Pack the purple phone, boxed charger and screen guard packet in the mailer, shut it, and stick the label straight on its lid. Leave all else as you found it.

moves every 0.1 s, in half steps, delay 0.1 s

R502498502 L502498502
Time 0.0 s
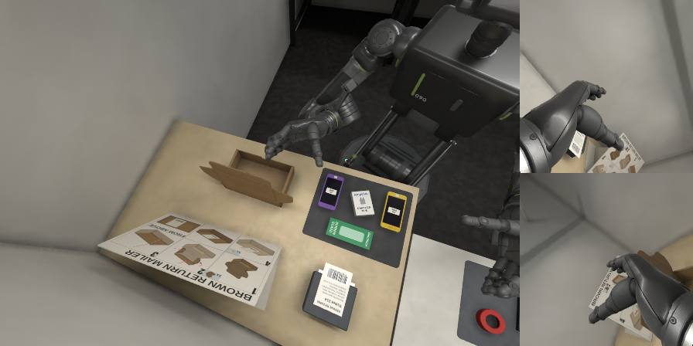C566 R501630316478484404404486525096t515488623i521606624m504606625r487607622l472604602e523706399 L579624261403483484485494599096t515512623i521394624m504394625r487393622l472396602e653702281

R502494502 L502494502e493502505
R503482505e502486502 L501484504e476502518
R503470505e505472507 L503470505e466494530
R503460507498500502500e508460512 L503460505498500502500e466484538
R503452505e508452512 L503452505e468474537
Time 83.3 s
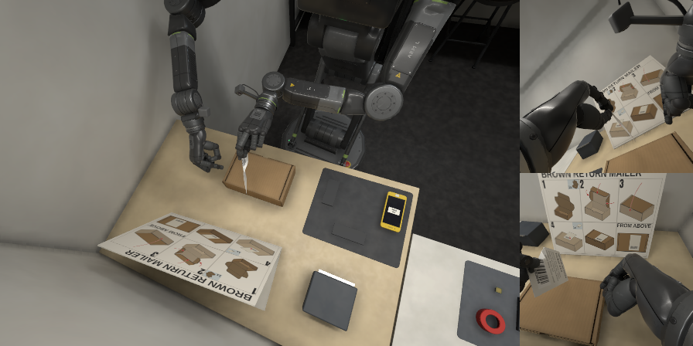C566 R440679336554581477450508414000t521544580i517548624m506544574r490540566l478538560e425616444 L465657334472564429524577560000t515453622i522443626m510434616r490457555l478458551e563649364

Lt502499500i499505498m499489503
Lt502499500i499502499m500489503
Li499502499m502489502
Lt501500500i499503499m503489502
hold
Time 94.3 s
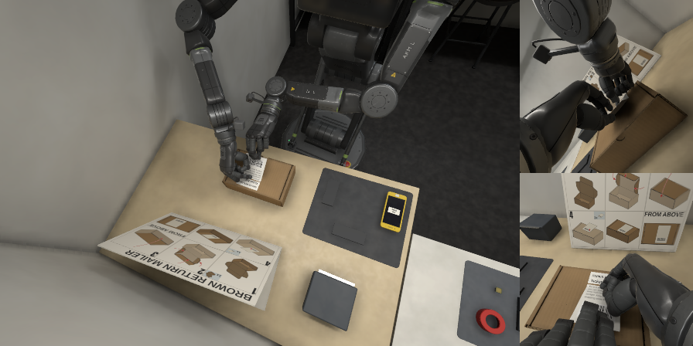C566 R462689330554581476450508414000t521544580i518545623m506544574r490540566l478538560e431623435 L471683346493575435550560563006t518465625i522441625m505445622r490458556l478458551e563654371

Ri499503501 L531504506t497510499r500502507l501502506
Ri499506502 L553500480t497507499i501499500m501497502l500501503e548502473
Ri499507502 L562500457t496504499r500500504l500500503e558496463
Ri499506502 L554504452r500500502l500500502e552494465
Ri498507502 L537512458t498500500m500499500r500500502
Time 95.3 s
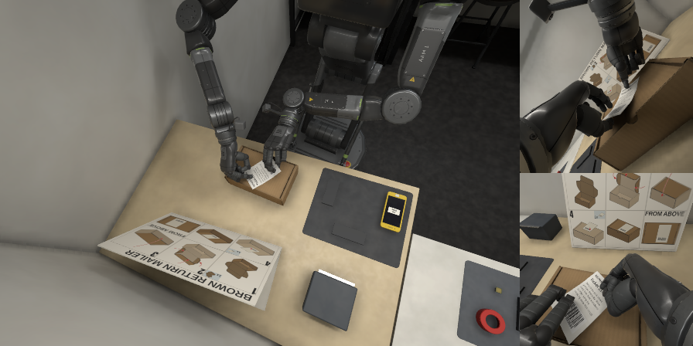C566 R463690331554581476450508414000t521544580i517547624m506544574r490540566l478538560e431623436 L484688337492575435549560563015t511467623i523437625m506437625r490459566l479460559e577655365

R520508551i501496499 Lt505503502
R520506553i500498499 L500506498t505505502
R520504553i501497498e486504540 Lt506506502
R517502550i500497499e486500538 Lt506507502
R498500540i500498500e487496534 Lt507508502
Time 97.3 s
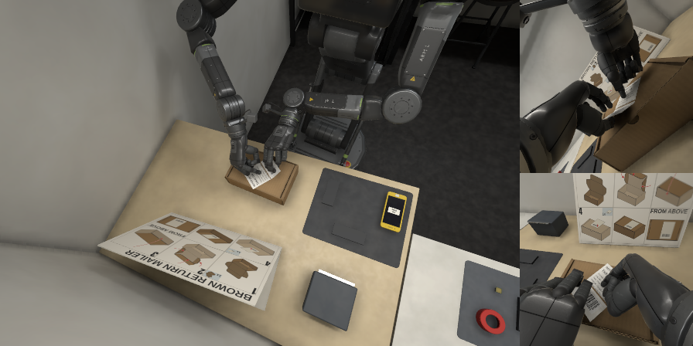C566 R472689337554581477450508413000t521544580i516552626m506544574r490540566l478538560e431624438 L484688337492575434549560563016t515468624i523437625m506437625r490459566l478461560e577655365

R518510551i500497499
R507508524
Ri501493498 Lt509514502
Ri501490497
Lt509515502
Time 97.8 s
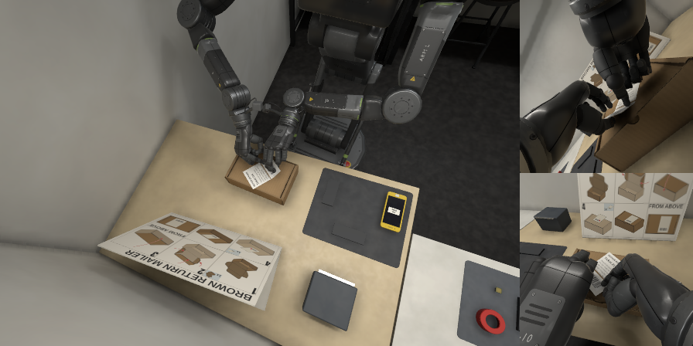C566 R474689345554581476450508413000t521544580i516554626m506544574r490540566l478538560e429627446 L484687337492575434549560563016t515468624i523437625m506437625r490459566l478461560e577655365

L500510500
Ri501491497 L502504500
Ri502491497 L504500501500502502500
Ri502490497 L504498503501508506500
L504500503500516510500t506511501
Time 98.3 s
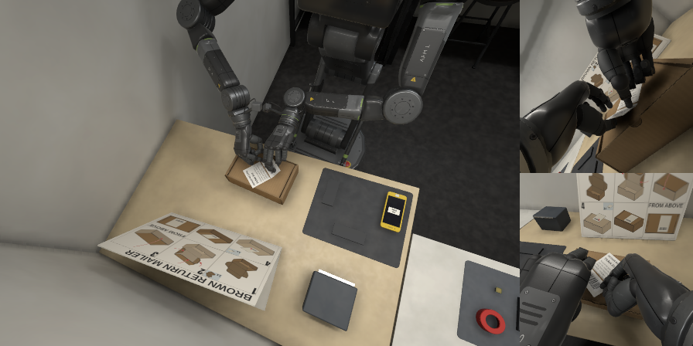C566 R474690345554581477450508414000t521544580i518546624m506544574r490540566l478538560e428627446 L484686337490575434550561562022t519474625i523437625m506437625r490459566l478461560e578655364

L503502505501524515500t505509500
Ri500495498 L503504507503530517500t504507500
L502504509505534517500t503505500
L502504509502534519500t502504501e548484475
Ri500497499e498498498 L500502508502534519500t501503501
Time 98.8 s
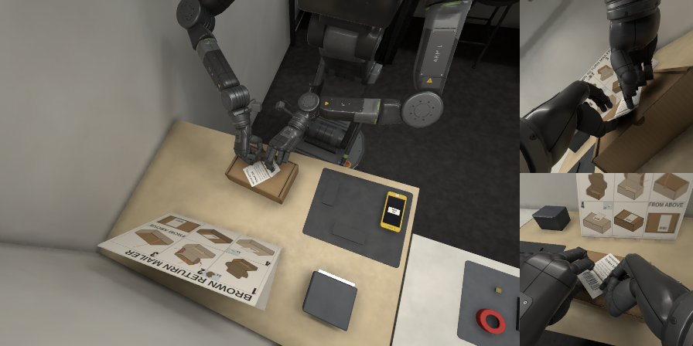C566 R474690345554581477450508414000t520544580i518543623m506544574r490540566l478538560e428627446 L484686338464573441555567549023t519475625i523437625m506437625r490459566l478461560e590652358

R507504504500500500500i499500500 L501502506502534519500t500502501
Ri500498499 L501502506504534519500t501502501
L499502506504534519500t501500500
Ri499500500 L499502506504534519500t502500500
Ri499502501 L499502506503526515500t502499500
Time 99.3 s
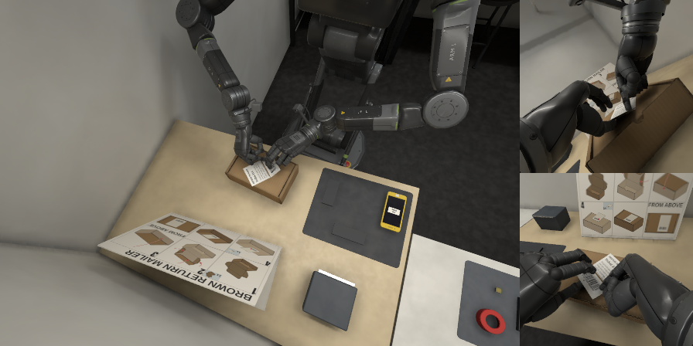C566 R474690345553581477450508414000t521544580i518544623m506544574r490540566l478538560e428627446 L483686339440567455556574536023t515475625i523437625m506437625r490459566l478461560e599649355

L499502506500514508500t503498500
Lt503497500
Lt504497500
Ri499502501 Lt504497500
Ri499503501 Lt504497499
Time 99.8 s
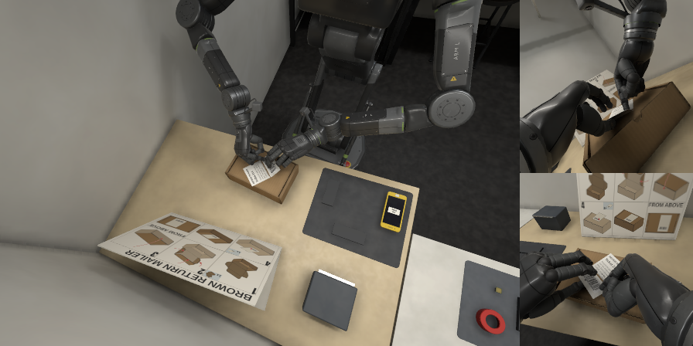C566 R474690345554581477450508414000t521544580i518544623m506544574r490540566l478538560e428627446 L483686339434564461556577532020t514472625i523437625m506437625r490459566l478461560e602648355

Ri499504501 L500496502t504497499
Ri499505502 L500492502t504497499
Ri499504501 L501490504500502500500t503497500
L503492505500504500500t503497500
R505502505i499502501 L503496507500506500500
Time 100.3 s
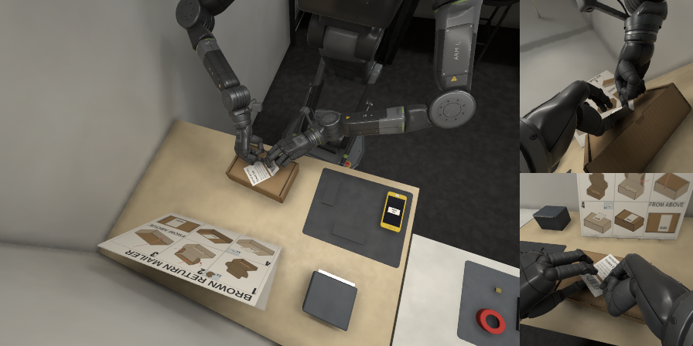C566 R474690345554581477450508414000t521544580i518546623m506544574r490540566l478538560e428627446 L483685339433564462556577531017t517469625i523437625m506437625r490459566l478461560e603648354

Ri499504502 L502498509502506500500t501498500
Ri499503501 L500498510502506500500e501492494
Ri499505501 L500496510500506500500
L500496508
hold
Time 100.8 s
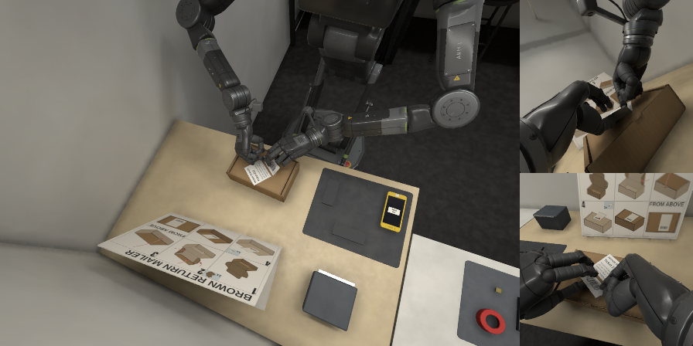C566 R475690345554581477451509414000t521544580i518545624m506544574r490540566l478538560e428627446 L483685341432564465558577529017t515469625i523437625m506437625r490459566l478461560e603646353

hold
R494488501i498506502 Lt502499499
R482476500500502500500i498507502
R460476508500508500500i499505501
R446486518500512500500i500499500
R451498519500510500500
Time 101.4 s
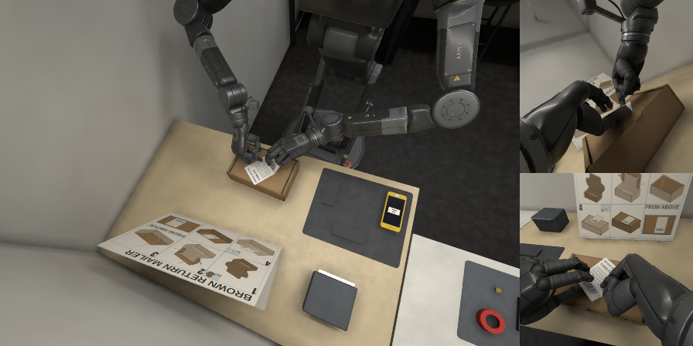C566 R470687346553581476449509415000t521544580i517549625m506544574r490540566l478538560e427625448 L483685341432564466558577529016t516468624i523437625m506437625r490459566l478461560e603646353

R467508512500508500500 Lt501501500
R487516506 Lt500501500
R497520504
hold
Ri500499500
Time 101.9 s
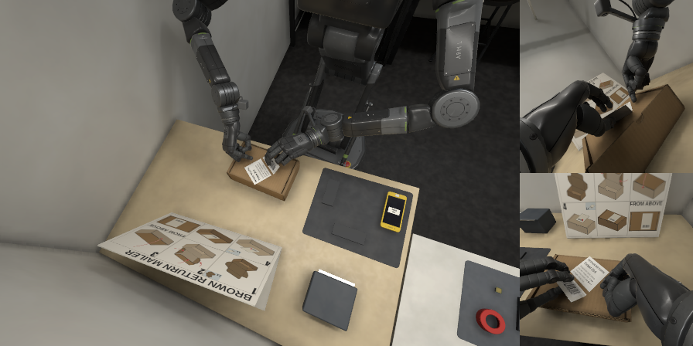C566 R463690348552581473444509418000t521544580i517548624m506544574r490540566l478538560e426625452 L483685341432564466558577529017t516469624i523437625m506437625r490459566l478461560e603646353

R502504502 Lt499501501
Ri500501500
hold
Lt499501500
L499500504500496500500t498501500
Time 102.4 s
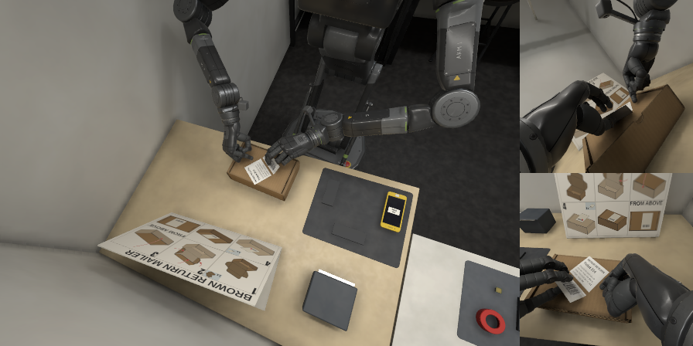C566 R463690348552581473444509418000t521544580i518546624m506544574r490540566l478538560e426625452 L483685341432564466558577529017t516469625i523437625m506437625r490459566l478461560e603646353

L499500506500492500500
Ri499503501 L496498507500492500500
L497498505500494500500
Ri499504501
hold
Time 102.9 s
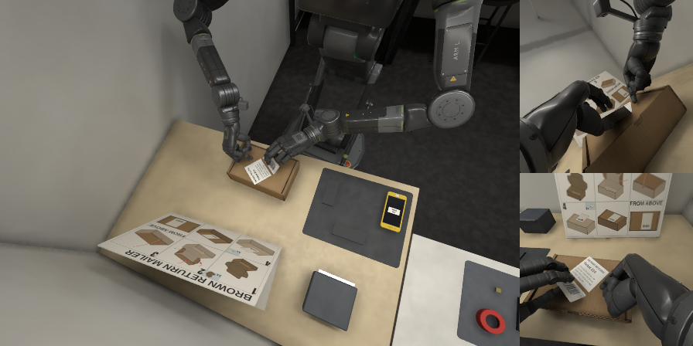C566 R463690348552581473444509418000t521544580i518546624m506544574r490540566l478538560e426625452 L482685342434564462556576532017t513470624i523437625m506437625r490459566l478461560e602648354

Ri499504501 Lt502501500
Ri499505502
Lt501500500
hold
Ri499506502 Lt500499500
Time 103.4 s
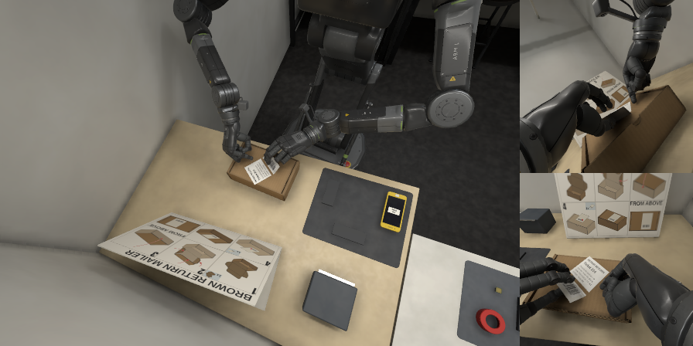C566 R463690348552581473444509418000t521544580i517546624m506544574r490540566l478538560e426625452 L482685342434564462556576532018t515470624i523437625m506437625r490459566l478461560e602648355

L500498502
L500498502500500502500
Ri499506502
hold
hold
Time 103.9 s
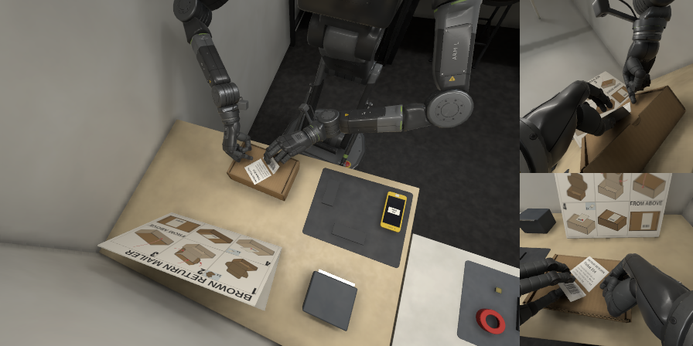C566 R463690348552581473444509418000t521544580i517547624m506544574r490540566l478538560e426625452 L482685342433564462556577532017t515470624i523437625m506437625r490459566l478461560e601648355

L504500501503500496500t500495500i500504500m500505500
L505502503504500493500
Ri499506502 L505502503504500491500t500495500i500504500m500505500
L505502503504500491500t500495500i500504500m500505500
L505502503505500493500t500496500i500504500m500505500
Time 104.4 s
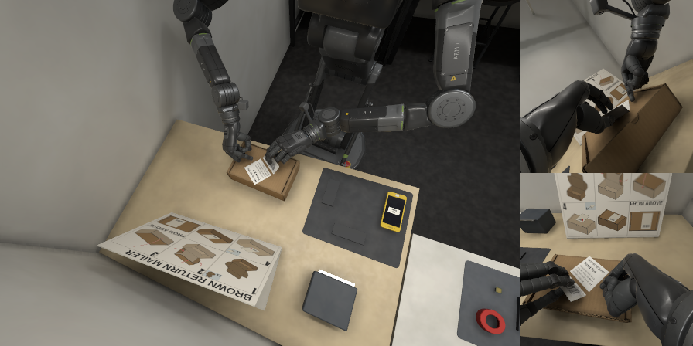C566 R463690348552581473444509418000t521544580i517547624m506544574r490540566l478538560e426625452 L483686343436568464559573534007t515464624i523441625m506442625r490459566l478461560e602647354

Ri498507502 L506502501505500493500t500496500i500505500m500505500
L504502501t500495500i500505500m500505500
Li500505500
Lt500496498i500501499m500502498
Lt501490496i499503498m500504497r500500498l501499498
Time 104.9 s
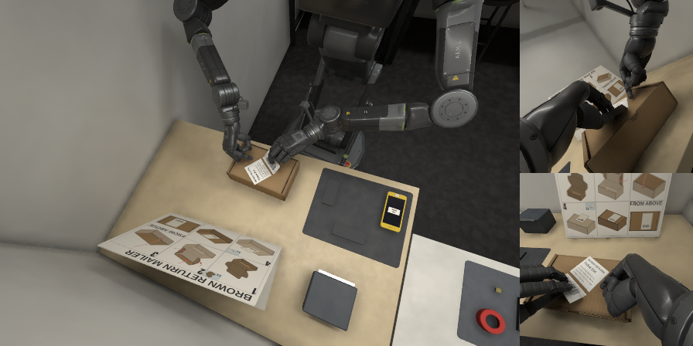C566 R463690348552581473444509418000t521544580i517548624m506544574r490540566l478538560e426625452 L484687343439572465562570535000t515460625i524448626m506447626r490459566l478461560e602646353

Lt502483493i498505497m499507496r500500497
Li498506497m499508496r500500497l501500497
Li498507497r500500497l501500498
Lr500500497l501500498
Lr500500497l500500498
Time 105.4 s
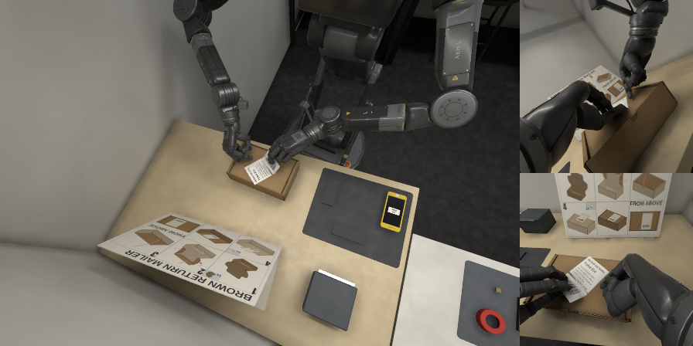C566 R463690348552581473444509418000t521544580i517548624m506544574r490540566l478538560e426625452 L484687343439572465562570536000t515458624i523447625m506447625r490459562l479460556e602646353

L500494500r500500497l500500498
L500486498
Ri498507502 L500480498r500499497l500499498
L498480498
L497480495
